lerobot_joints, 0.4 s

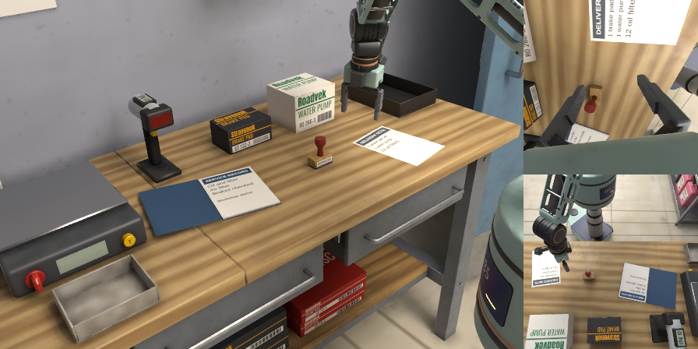R joints 36 51 -30 90 32 42 35, 381 -525 138, 3 -10 -99, -92 39 -7, 80. Torso joints 274. Camera 422 700 668, 16 -85 -51, -99 -15 -6
{"j1.pos": 35.9, "j2.pos": 50.5, "j3.pos": -29.8, "j4.pos": 89.7, "j5.pos": 31.9, "j6.pos": 42.3, "j7.pos": 35.0, "grip.pos": 100, "t1.pos": 274.5}

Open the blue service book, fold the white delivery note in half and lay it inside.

{"j1.pos": 45.7, "j2.pos": 55.9, "j3.pos": -30.1, "j4.pos": 84.0, "j5.pos": 33.7, "j6.pos": 47.4, "j7.pos": 34.9, "grip.pos": 100, "t1.pos": 274.5}
